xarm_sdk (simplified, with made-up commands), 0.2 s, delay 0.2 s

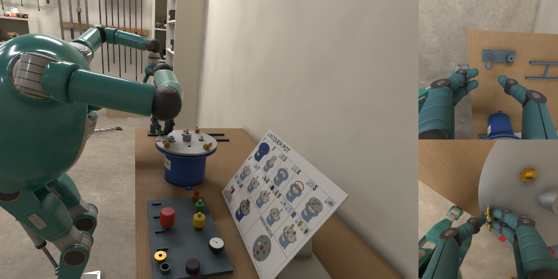R 404 -7 180, 1 0 -100, 66 -75 1, 5, tips 0 -12 145, 12 12 147, -12 9 146. L 395 423 249, 1 0 -100, 100 -1 1, 34, tips 0 26 145, 12 -25 147, -12 -25 146. Base. Camera 296 -1024 561, 27 89 -37, 96 -26 9
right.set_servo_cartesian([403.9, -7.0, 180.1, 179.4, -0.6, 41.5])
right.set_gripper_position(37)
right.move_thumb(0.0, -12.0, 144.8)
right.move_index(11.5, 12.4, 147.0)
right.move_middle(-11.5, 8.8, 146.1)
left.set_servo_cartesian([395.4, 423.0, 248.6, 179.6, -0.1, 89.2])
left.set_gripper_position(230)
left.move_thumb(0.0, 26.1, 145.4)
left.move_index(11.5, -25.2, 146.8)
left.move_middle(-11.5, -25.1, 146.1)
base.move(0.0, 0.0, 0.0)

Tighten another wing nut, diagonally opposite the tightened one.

right.set_servo_cartesian([404.0, -4.0, 180.8, 180.0, -0.7, 2.2])
right.set_gripper_position(0)
right.move_thumb(0.0, 20.9, 123.0)
right.move_index(11.5, -17.4, 130.4)
right.move_middle(-11.5, -17.4, 131.0)
left.set_servo_cartesian([395.2, 423.4, 248.5, 179.6, -0.1, 89.2])
left.set_gripper_position(229)
left.move_thumb(0.0, 25.8, 145.5)
left.move_index(11.5, -25.4, 146.1)
left.move_middle(-11.5, -25.4, 146.2)
base.move(0.0, 0.1, 0.0)
